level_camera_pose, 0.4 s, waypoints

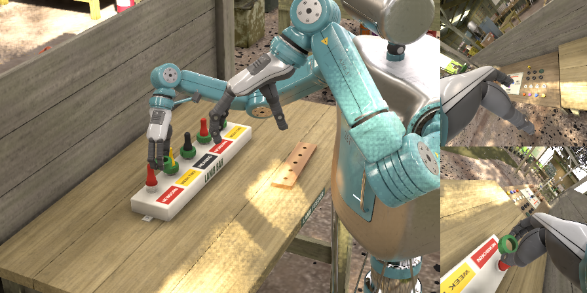R -176 936 1618, 0 100 0, -28 0 -96, 39, tips 15 18 124, 24 73 125, 6 72 125. L 37 557 1066, 0 100 0, 97 0 25, 96, tips 15 12 123, 21 -106 124, 4 -106 125. Base. Camera 1087, -1 48 87, 100 2 0
R456734655500600500472500404039t500500500i500500500m500500500 L509639517500600500597500525096t500500500i500500500m500500500 B500500500

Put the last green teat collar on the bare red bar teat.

R447734660500600500478500403024t501513498i499494499m500494498 L509639516
